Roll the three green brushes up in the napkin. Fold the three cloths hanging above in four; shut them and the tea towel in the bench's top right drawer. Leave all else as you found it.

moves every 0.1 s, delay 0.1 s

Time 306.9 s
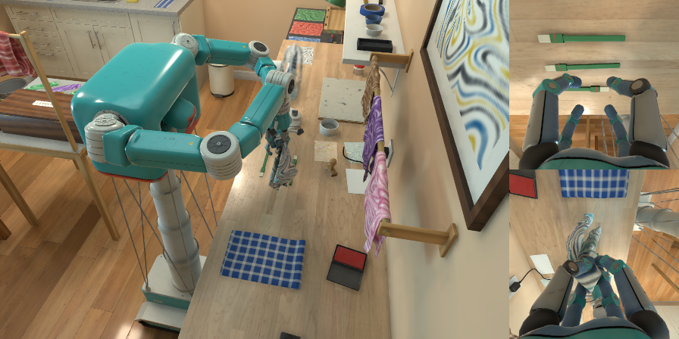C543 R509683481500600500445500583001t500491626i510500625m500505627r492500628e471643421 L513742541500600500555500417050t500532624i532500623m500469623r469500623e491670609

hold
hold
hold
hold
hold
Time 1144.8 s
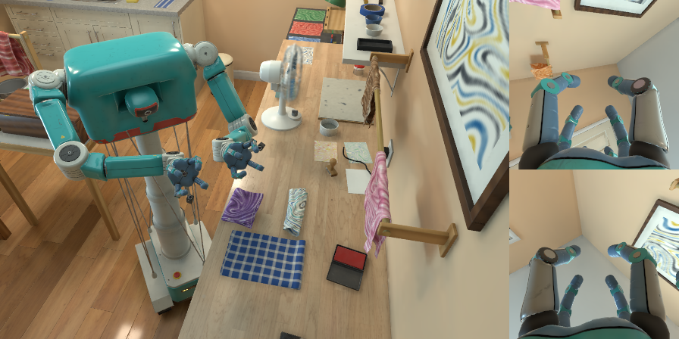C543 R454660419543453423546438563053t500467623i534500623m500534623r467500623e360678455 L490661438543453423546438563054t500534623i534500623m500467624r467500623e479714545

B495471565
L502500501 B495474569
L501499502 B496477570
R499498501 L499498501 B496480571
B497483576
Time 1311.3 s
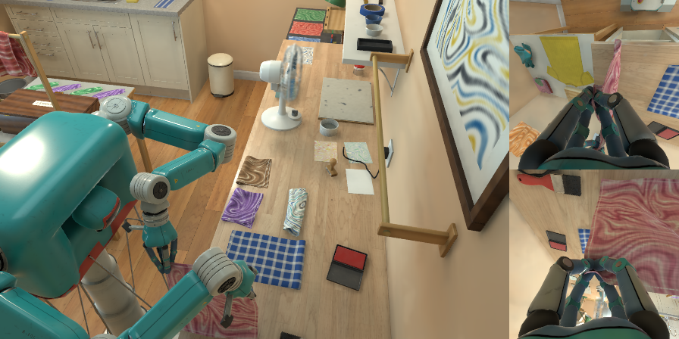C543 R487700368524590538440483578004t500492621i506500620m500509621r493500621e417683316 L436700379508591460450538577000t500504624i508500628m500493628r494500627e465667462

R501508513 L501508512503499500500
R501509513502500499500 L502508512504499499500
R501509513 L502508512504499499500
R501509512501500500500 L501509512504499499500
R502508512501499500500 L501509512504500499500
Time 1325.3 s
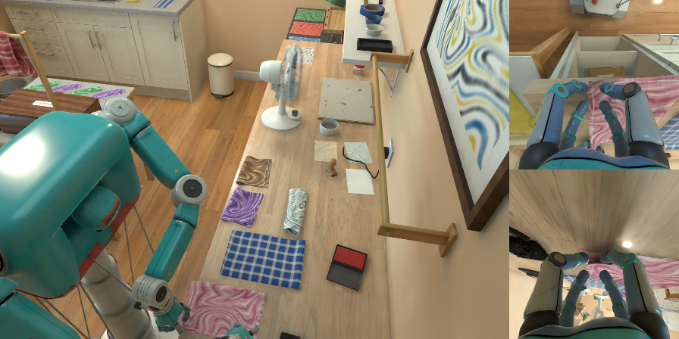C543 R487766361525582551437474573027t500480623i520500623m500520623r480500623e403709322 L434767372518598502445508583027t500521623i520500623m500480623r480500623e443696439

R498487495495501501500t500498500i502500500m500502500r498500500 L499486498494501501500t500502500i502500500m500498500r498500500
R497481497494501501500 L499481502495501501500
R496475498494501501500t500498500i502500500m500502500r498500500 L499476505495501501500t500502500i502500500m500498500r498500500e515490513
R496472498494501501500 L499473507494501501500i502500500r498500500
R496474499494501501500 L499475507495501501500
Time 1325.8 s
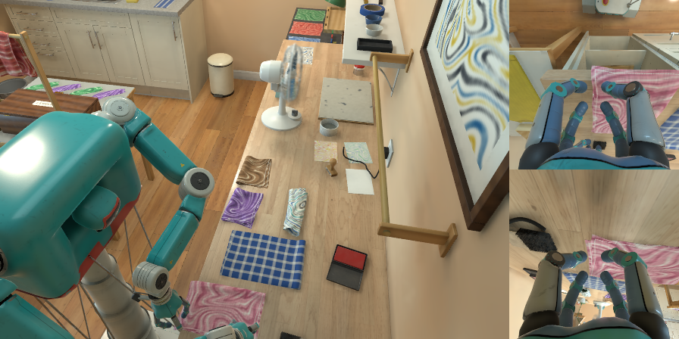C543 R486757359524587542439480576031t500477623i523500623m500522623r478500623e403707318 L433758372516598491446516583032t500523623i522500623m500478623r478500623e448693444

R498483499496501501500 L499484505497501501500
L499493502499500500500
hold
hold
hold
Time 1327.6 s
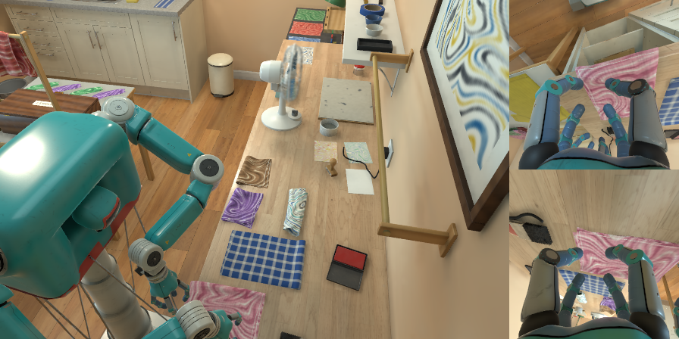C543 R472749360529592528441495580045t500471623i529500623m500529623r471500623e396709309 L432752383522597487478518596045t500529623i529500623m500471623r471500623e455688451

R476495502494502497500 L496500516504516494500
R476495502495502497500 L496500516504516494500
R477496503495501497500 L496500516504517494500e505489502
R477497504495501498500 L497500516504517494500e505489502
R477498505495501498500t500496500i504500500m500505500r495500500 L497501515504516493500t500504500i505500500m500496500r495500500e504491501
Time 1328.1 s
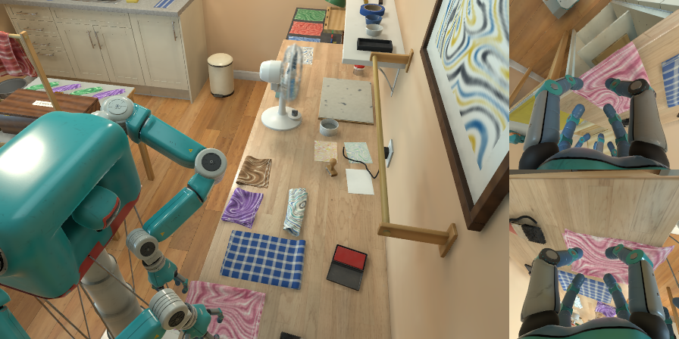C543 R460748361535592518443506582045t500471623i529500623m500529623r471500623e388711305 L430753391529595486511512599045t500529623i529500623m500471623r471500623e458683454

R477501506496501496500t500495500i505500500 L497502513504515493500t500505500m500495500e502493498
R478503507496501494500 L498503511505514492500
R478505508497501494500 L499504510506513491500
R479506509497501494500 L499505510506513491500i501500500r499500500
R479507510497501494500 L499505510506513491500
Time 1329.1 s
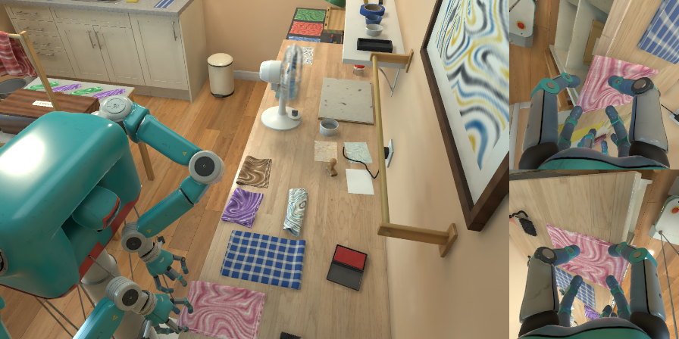C543 R437754369554584506449527582055t500466623i534500623m500534623r466500623e371721306 L430758403550585484557481580055t500534623i534500623m500466623r466500623e457678447

R479507510497501494500 L499505510506513491500
R479507509497501494500 L500505510506513491500
R481509508497501494500 L499507508506513491500
R483511508497501494500 L499508507506512491500e491502486
R488515508497501494500 L499510505503507492500e490507488
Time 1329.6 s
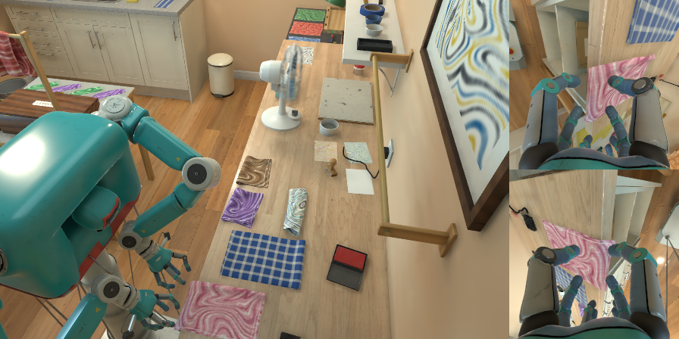C543 R427759373563578500454537581055t500466623i534500623m500534623r466500623e362726310 L430762408559578479570463561055t500534623i534500623m500466623r466500623e454678441

R492519507497501494500 L499513504500502494500
R496523507497501494500 L498516502499500494500
R498523506498501495500 L498515501499500495500
R499514503499501497500 L498509500499500497500
R499504501
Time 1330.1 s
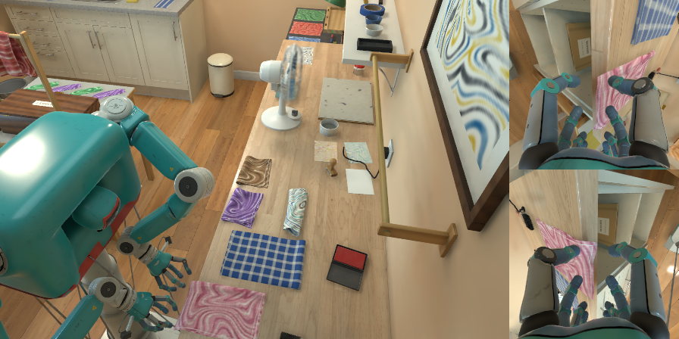C543 R424770377570571495460545580055t500466623i534500623m500534623r466500623e356730314 L430770409567571477568455558055t500534623i534500623m500466623r466500623e448685437

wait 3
R500499500
L500499500
R500499500
hold
L500499500
hold
hold
R504503499m500501500r499500500 L505503499t500501500i501500500m500499500r499500500
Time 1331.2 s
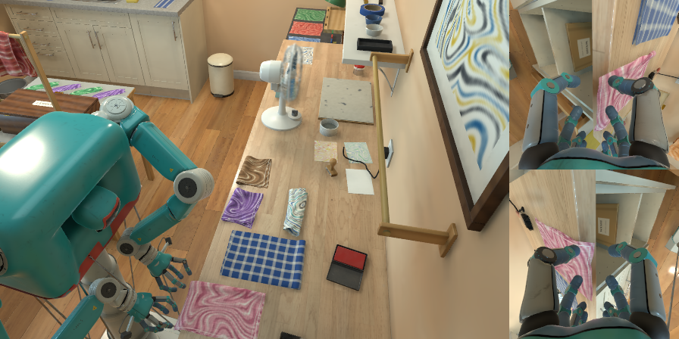C543 R425770377571571495461545580055t500466623i534500623m500534623r466500623e355730315 L430770409567571477568455558055t500534623i534500623m500466623r466500623e448686437

R509506498t500499500i501500500r498500500 L509506498i502500500m500498500r498500500
R511507498 L511508497t500501500
R510507498m500501500r499500500 L511507497m500499500
R510504498 L511504497
R510501498 L511501498
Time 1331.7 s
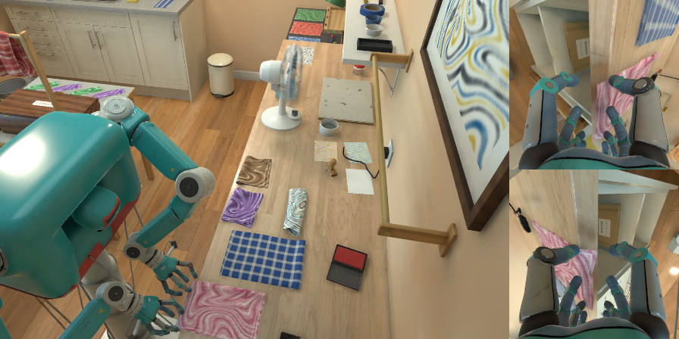C543 R429774376571571495461545580057t500465623i535500623m500535623r464500623e358730315 L435774407567571477568455558057t500535623i536500623m500464623r464500623e449686438

R510499498 L511500498
R510499498 L510499498
R510498499 L510499498
R509498499i499500500m500499500r501500500 L509499498i499500500r501500500
R506498499t500504500i493500499m500494499r506500499 L506498499t500496499i494500499m500506499r507500499
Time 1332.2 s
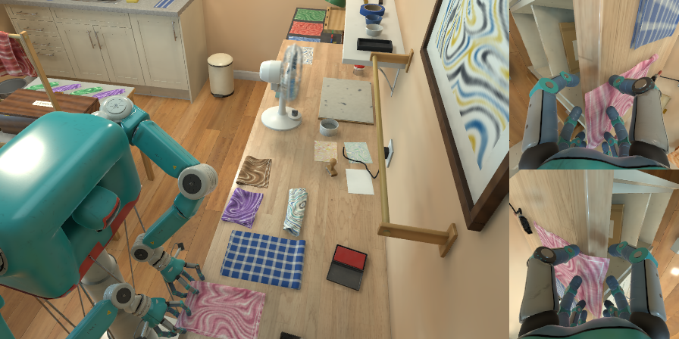C543 R435774375571570495461545580057t500465623i535500623m500535623r464500623e361729315 L441774406567571477568455558058t500535623i536500623m500464623r464500623e451684440

Rt500503500i496500500m500497500r504500500 Lt500497500i497500500m500503500r504500500
R499498500i496500499m500496499r504500499 L499498500i497500500m500503500r504500500
R498497500t500506499i491500498m500491498r509500498 L498498500t500494499i492500498m500508498r508500498
Rt500501500i499500500m500499500r501500500 L498497500t500500501i499500500m500501500r501500500
R499498500t500504499i495500499m500495499r505500499 Lt500496499i494500499m500505499r506500498
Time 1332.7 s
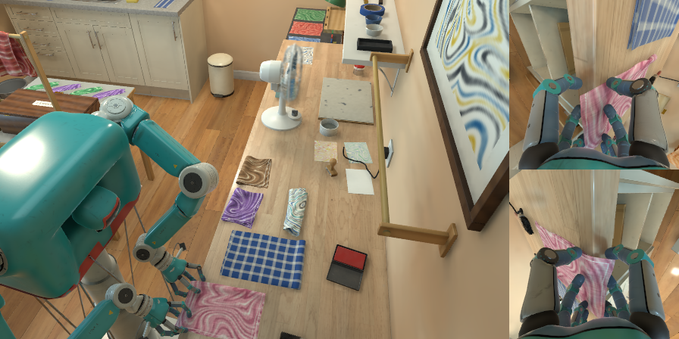C543 R436773374571570495461545580044t500470623i527500622m500528622r472500622e362729315 L442774406567571477568455558045t500530622i529500622m500471622r472500622e451683440

R499498500t500502501i500500501m500500501r501500501 L499498500t500498501i499500501m500501501r501500501
R499497501t500501500i498500500m500499500r502500500 L499498501t500498500i498500500m500502500r502500500
Rt500505499i492500498m500493498r507500498 L498497501t500495498i493500498m500507498r507500498
R499497501t500504501i496500501m500497501r503500501 Lt500495500i497500501m500503501r504500501e498498496
Rt500503501r502500501 L499498500t500497501i498500501m500502501
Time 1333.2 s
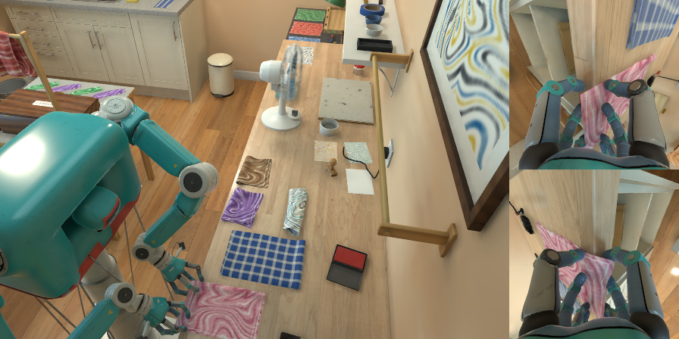C543 R436773375571571495461545580036t500474622i523500622m500524621r477500621e362729315 L441773406567571477568455558037t500526622i524500622m500475621r477500622e451683440

R499498500t500503501m500498502r501500502 L499498500t500498501i498500501m500502501
Rt500503499i495500499m500496499r504500499 Li497500499r503500499
Rt500504500i497500500m500497500r503500500 Lt500494498i491500497m500508497r509500496
Rt500503499i496500499m500496499r504500499 Lt500499500i499500500m500500501r501500500
R499498500t500507498i491500497m500491497r509500497 L499499500t500496499i496500499m500505499r505500499
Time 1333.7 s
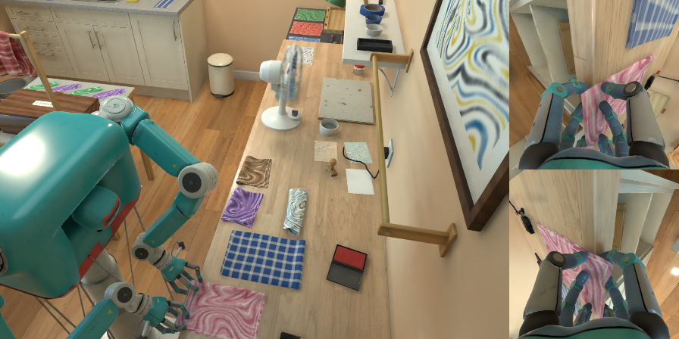C543 R436772375571571495461545580028t500479623i519500623m500521623r480500623e362729315 L441773406567571477568455558027t500521622i519500621m500480622r482500621e451682439

Rt500502499i497500499m500498499r502500499 Lt500499501i501500502m500500502r498500502
Rt500499501i503500501m500501501r498500501 Lt500498499i497500499m500504499r503500499
Rm500504502 Lt500500501i501500501m500499501r498500501
R499499500t500499500i499500500m500500501r500500501 Lt500498499i496500499m500504498r504500499
Rt500505498i491500497m500493497r507500497 Lt500494497i491500496m500510495r510500496
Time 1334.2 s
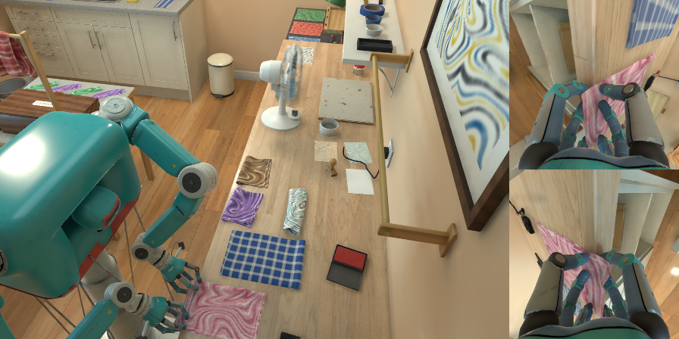C543 R435772375571571495461545580025t500481623i518500623m500519623r481500623e362729315 L441773406567571477568455558024t500519622i518500622m500482623r483500622e451682439

Rt500502499i498500499m500498499r502500499 Lt500490495i485500493m500515492r515500492
Rt500505498i494500497m500493497r506500497 Lm500512494
Rt500498501i503500501m500503501r497500501 L499499500i493500497m500508497r508500496
R499499501t500501500i497500500m500498500r502500500 L498499500t500496499
Rt500504498i492500497m500493497r507500497
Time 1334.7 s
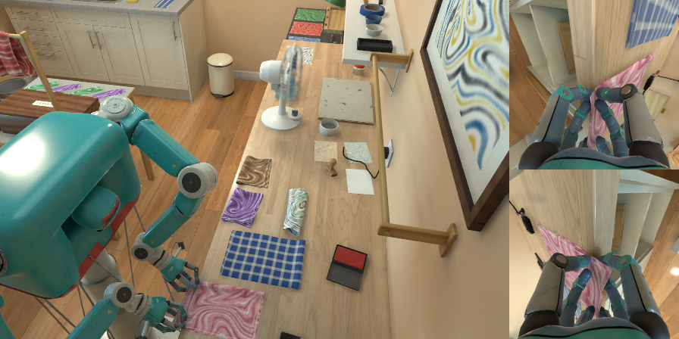C543 R435772375571571495461545580017t500484622i513500621m500515621r485500621e362729315 L441773406567570477567455558009t500512619i509500619m500490619r490500619e451682439

R499499500t500509496i487500494m500487494r513500494 Lt500495498i494500497r509500496
Rt500498502i503500502m500503502r497500502 Lm500508496
Rt500500501i500500501m500500501r500500501 Lt500495498i493500497
Rt500501500i498500499m500498499r502500499
Rt500502499i498500499m500498499r502500499 Lr510500496
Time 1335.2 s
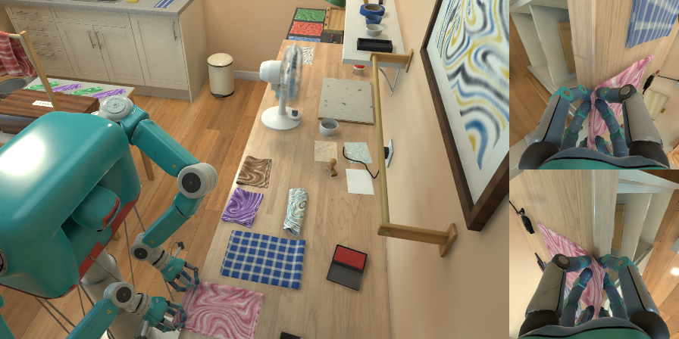C543 R435772375571571495461545580011t500487621i510500621m500511621r488500621e362729315 L441772406567570477567455558008t500512620i508500619m500490619r490500620e451682439

Ri499500500r501500500 Lt500494498i493500496m500509496r510500495
Rt500500501i500500501m500501501r500500501
Lr510500495
Lt500495498i494500497m500507497r508500496
Rt500501500i499500500m500499500r501500500 Lt500497499i496500499m500505498r507500498
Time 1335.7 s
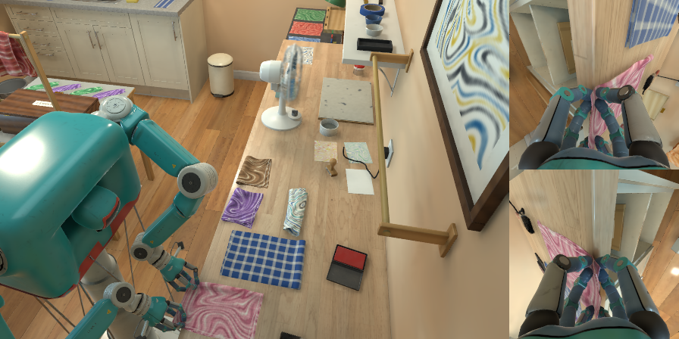C543 R435772375571570495461545580011t500487622i509500621m500511621r489500621e362729315 L441772406567570477567455558008t500512621i509500619m500490620r490500620e451682439

Lt500498499i498500499m500504498r505500498
Rr500500501 Lt500499500i499500500m500502500r503500500
Ri501500500m500501501r499500501 Lt500499500i501500500m500501500r502500500
Rt500499500i501500501 Lt500500501i502500501m500500501r500500501
Lm500499500
Ri501500501m500501501r499500501 Li501500501
Lm500500501
Rr499500500 Lt500501500r500500501
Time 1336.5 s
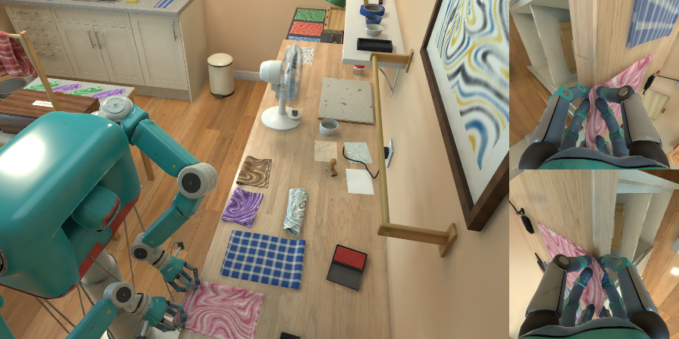C543 R435772375571571495461545580012t500486622i510500622m500512622r488500622e362729315 L440773406567571477568455558011t500513622i512500622m500488622r489500622e451682439

Rt500500501r499500500
Ri501500501
Li501500501
Rt500501500i499500500m500499500r501500500 Lt500499500i499500500m500501499r501500499
R500497500t500505498i494500497m500494497r506500497 L500497501t500496499i494500498m500506497r506500497
R499495500t500508496i489500494m500489494r511500494 L499495501t500492497i488500494m500512494r511500494
R499494500t500506497i491500496m500491496r509500496 L498494500t500490495i486500492m500515492r515500492
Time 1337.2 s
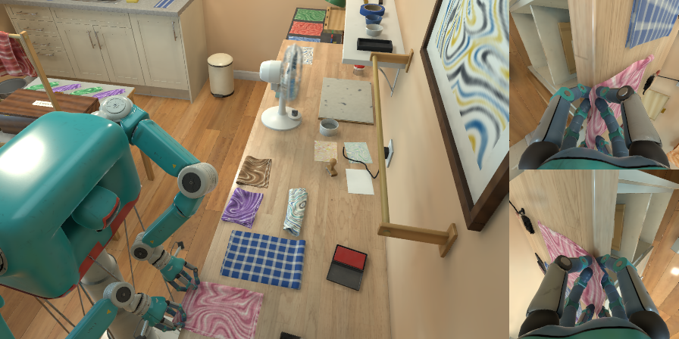C543 R435772375571571495461545580008t500488622i509500622m500510622r489500621e362729315 L440772406567571477568455558009t500512622i510500622m500490622r490500622e451682439

R498494500t500503499i495500498m500495498r505500498 L497494500t500491495i487500492
Ri496500498m500496498 Li488500493r515500492
hold
Ri495500498
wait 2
Rm500495498
R500498501 L500498500
R500495501500500501500 L499495500501500501500
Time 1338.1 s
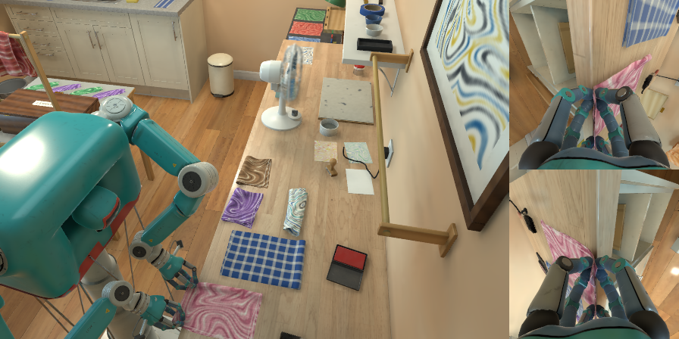C543 R434770375571571495461545580007t500489622i508500622m500509621r490500622e362729315 L440771406567571477568455558005t500510622i509500621m500491621r491500622e451681439

R499492500500500503500t500504498 L499492500501500502500
R499491500501500503500 L499491501500500503500
R498490500501500503500 L499490501500500504500
R497489501501500505500 L498489501501500505500
R497489501501500506500 L496489500502500506500
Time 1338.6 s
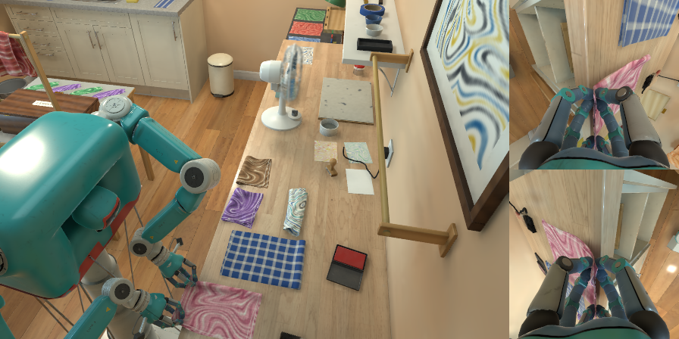C543 R434767375568573496459543580007t500489622i508500622m500509622r490500622e363728314 L440767406564574478570457558005t500510622i509500621m500491621r491500622e453677440

R496488501501500507500 L496489501502500506500
R495488501501500507500 L495488501501500507500
R495488501501500507500 L495488501501500507500
R495488501502500507500 L495488501501500507500
R495488501502501507500 L495488501501500507500
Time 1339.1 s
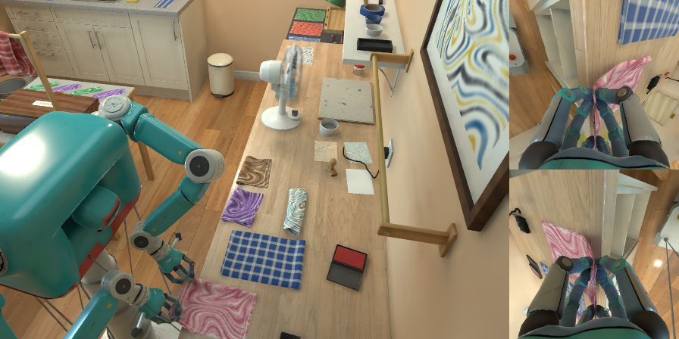C543 R432761375558581497454536581006t500489622i508500622m500509622r490500622e366727314 L437762407555581480574464557005t500510622i509500621m500491621r491500622e457671443

R495488501501500507500 L495488501501500507500
R496488501501500507500 L495488501502500507500
R496488501501500507500 L495488501502500507500
R495489501501500507500 L495488501501500507500
R495489501502500507500 L495489501501500507500
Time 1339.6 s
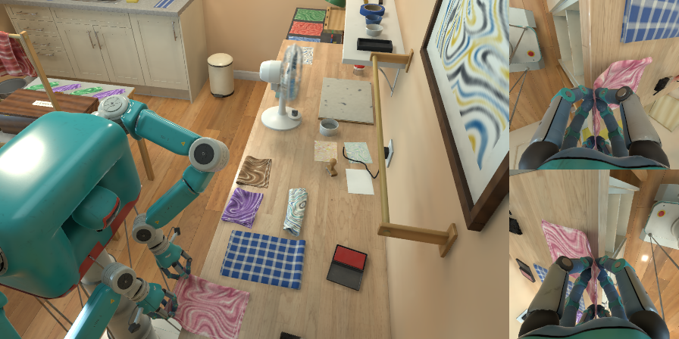C543 R429756376547588499450528582006t500489622i507500622m500509622r490500622e370727316 L435756407543588482578473556005t500510621i509500621m500491621r491500622e460664447

R496488501502500507500 L496489501502500506500
R496488501501500507500 L496488501502500506500
R495489501501500506500 L495488501501500507500
R495489501501500506500 L495489501501500507500e503487506
R497492501501500505500 L497492501501500505500e502490504
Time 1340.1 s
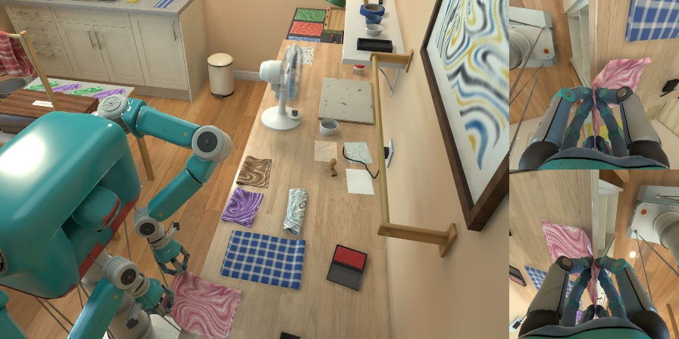C543 R427750376536593502447519583006t500489622i507500622m500509622r490500622e374726318 L432751408532593484581481555005t500510621i509500621m500491621r491500622e462658451

Le501496502
R499499500 L499499500
hold
hold
hold
hold
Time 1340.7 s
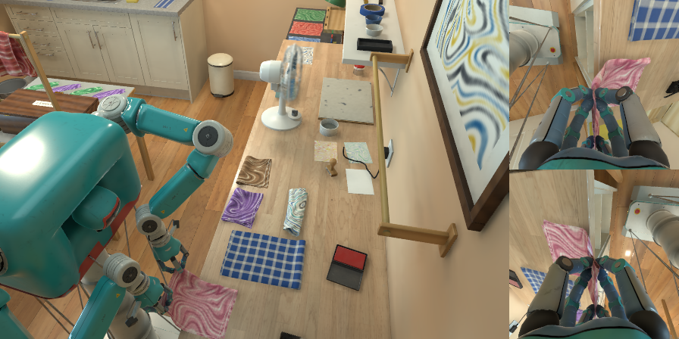C543 R426749376531595502446516583006t500489622i507500622m500509622r490500622e375726319 L431749408528595485582484555005t500510621i509500621m500491621r491500622e463655451

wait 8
R504499499501500503500 L504499499501500503500
R509499498501500506500 L510499498501500506500
R512498497501500507500 L513498498501500507500
R512498498502500508500e515493499 L513498498501500508500
R511498497502500508500e516490497 L511498497502500508500
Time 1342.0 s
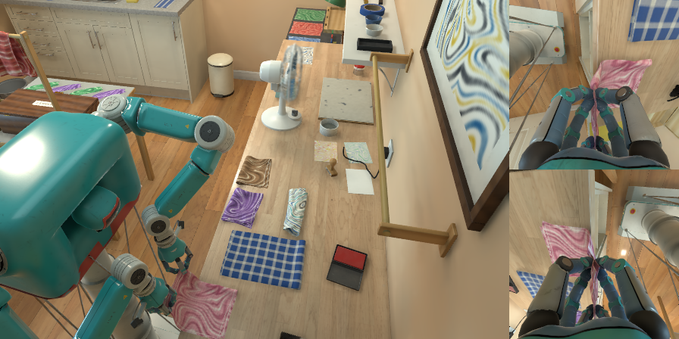C543 R429749376525597503445511583006t500489622i507500622m500509622r490500622e378725319 L435749407522597487583489555005t500510621i509500621m500491621r491500622e464653455

R511499497502500507500e516490497 L511498497502500508500
R511499497502500507500e515490497 L511498497501500508500
R511499497501500508500e516490498 L512498497501500507500
R511498497501500508500e516489498 L512498497501500507500
R511498497502500507500e515489498 L511498497501500508500e501496504
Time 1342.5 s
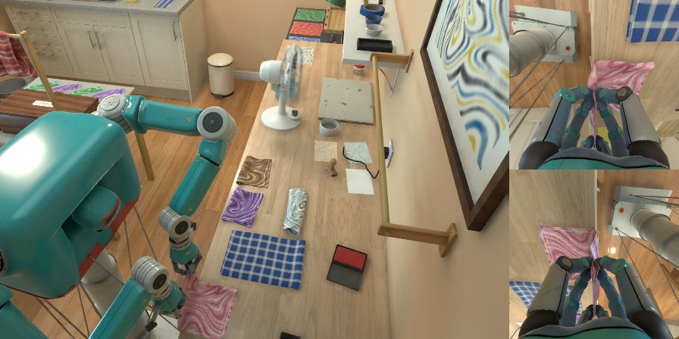C543 R435749374510599507444500583006t500489622i507500622m500509622r490500622e387720318 L441749406507599490584500555005t500510621i509500621m500491621r491500622e465649460

R511499497502500507500e514489498 L511499497502500508500
R511499497501500507500e515489499 L512499497502500507500
R512499498501500507500e515489500 L512499498501500507500
R512499498502500507500e514488500 L513499498501500507500
R512500498502500507500e514488501 L513500498501500507500
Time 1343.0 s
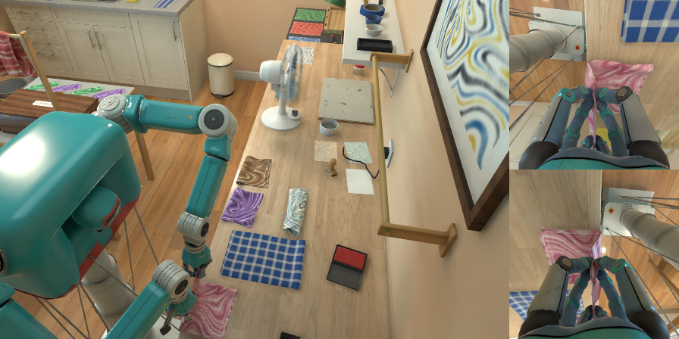C543 R441749372497600509445491583006t500489622i507500622m500509622r490500622e395714317 L447749404493599492583510555005t500510621i509500621m500491621r491500622e466650463

R511501497501500506500e513489501 L511501497501500507500
R510502498501500505500e512490501 L510502498501500506500
R510503498501500504500e510491501 L510503499501500504500
R509504498501500504500e508493503 L509504498501500503500
R508505498501500504500 L508505498501500504500
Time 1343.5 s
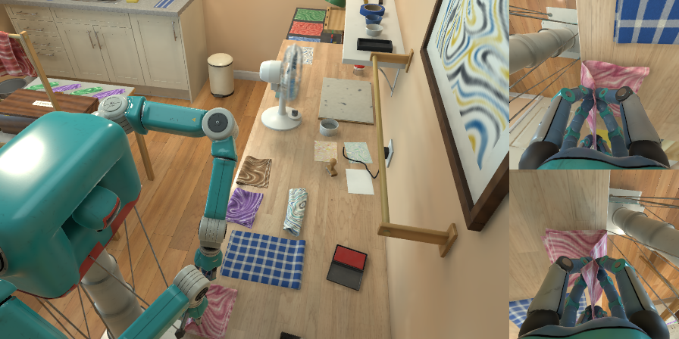C543 R448750371486598512447482583006t500490622i507500622m500509622r490500622e402708318 L454750403482598494581518555005t500510621i509500621m500491621r491500622e467655465

R507505498501500504500 L508505499501500504500
R508505499501500504500 L508505499500500504500
R508505499500500503500 L508505499501500504500
R507505498500500503500 L507505498501500503500
R506506498501500503500 L506506498500500503500
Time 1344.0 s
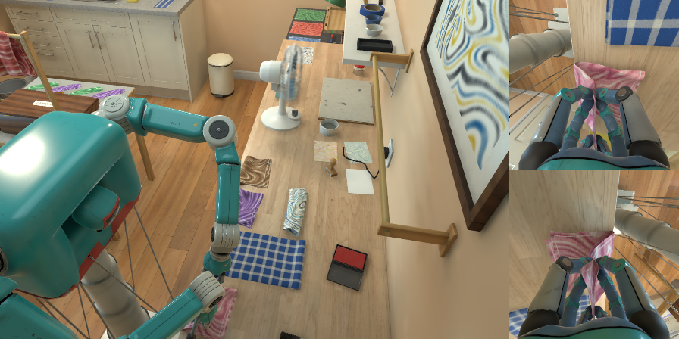C543 R452753370478597513449477583006t500490622i507500622m500509622r490500622e405706321 L458754402474597496580523556005t500510621i509500621m500491621r491500622e466662465

R506506499501500503500 L506506499500500503500
R506506499500500503500 L506507500501500503500
R506507499500500503500 L507507499501500502500e497508493
R506507499501500502500 L506507499501500502500
R506507499501500502500 L506506499500500503500
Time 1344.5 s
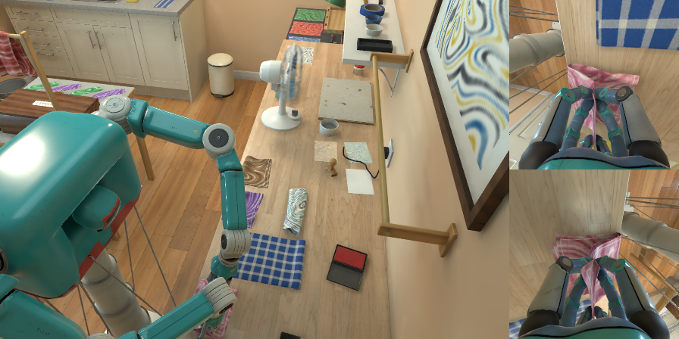C543 R456757370472595514450473582006t500490622i507500622m500509622r490500622e408704325 L462758401469595497578527556005t500510621i509500621m500491621r491500622e465668463

R506507499500500503500 L506507499500500503500
R505506500500499503500 L505506499500500502500
R503503499 L503503500
R500500500500500500500 L500500500
hold
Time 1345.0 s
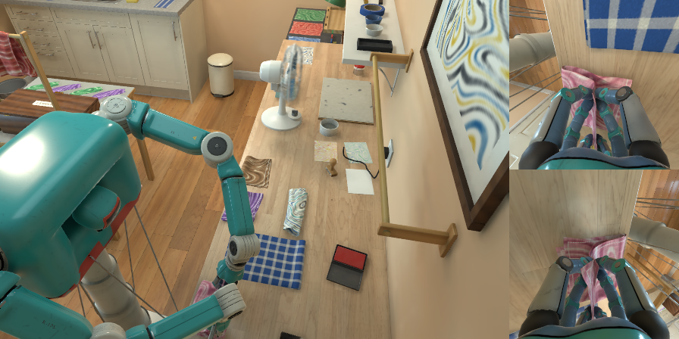C543 R459761369468593515451470582006t500490622i507500622m500509622r490500622e411702330 L465762401465594498577530556005t500510621i509500621m500491621r491500622e463673460

hold
hold
hold
R499499499
hold
hold
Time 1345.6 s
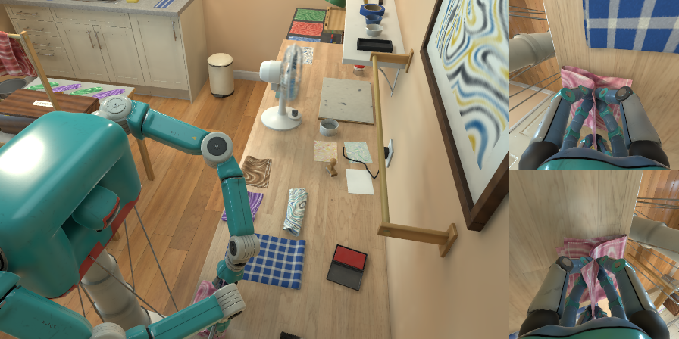C543 R459761369468594515451470582006t500490622i507500622m500509622r490500622e411702330 L465762401465594498577530556005t500510621i509500621m500491621r491500622e463673460

hold
R501502499500500501500 L501502500501500502500
R502505499501500503500 L503505499501500503500
R503507499501500503500 L504507500501500503500
R504506500500500503500 L504507500500500503500
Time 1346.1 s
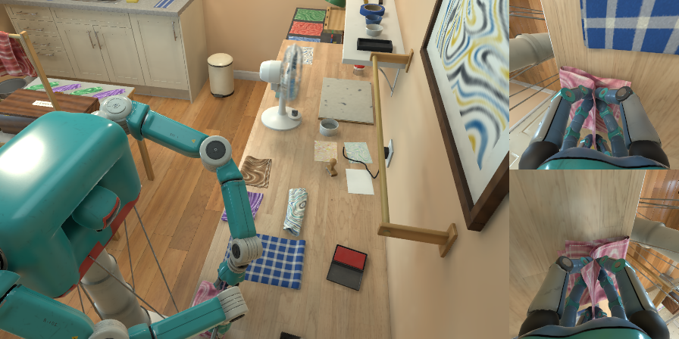C543 R460763368466592516452468582006t500490622i507500622m500509622r490500622e412702332 L466763400462593499576532556005t500510621i509500621m500491621r491500622e462675459

R503506500500500503500 L503507500500500503500
R502506500500500502500 L503506500501500502500
R501503499500500501500 L501503500501500501500
hold
hold
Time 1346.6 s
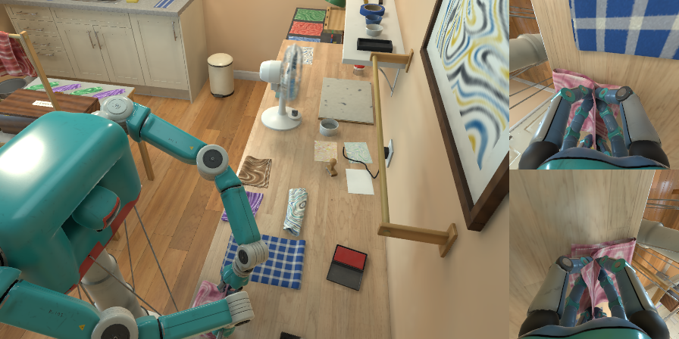C543 R462766368462591516453466581006t500490622i507500622m500509622r490500622e415699338 L467767400459591500575534557005t500510621i509500621m500491621r491500622e460680455

R499499500500500500500
L500498500
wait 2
Rt500503499r505500498
Rt500502499i496500498m500496498
Rm500497498r504500498
Rt500500499i499500499m500499499r502500499 Lt500495497i492500495m500508495r509500494
Rt500497500i504500500m500503500r498500500 Lt500501500i500500499m500500499r500500498
Rt500495501i508500501m500506501r495500501 Lt500505502i506500502m500494502r494500501
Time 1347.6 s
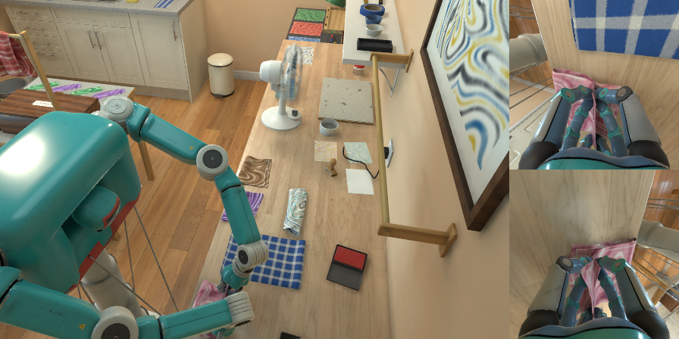C543 R462766368462591516453466581007t500489622i508500622m500510622r490500622e415699338 L468767400459591500575534557005t500510621i509500621m500491621r491500622e460680455

Ri508500501r495500501 Lt500506502i507500502m500493502r493500501
Lm500493502
Rt500498501i504500501m500503501r497500501 Li504500501r496500501
R501498500500500498500t500498500 L501498500499500498500t500501500
R503498500499500495500t500498500i502500500m500503500r497500500 L503498500499500496500t500502500i503500500m500498500r498500500
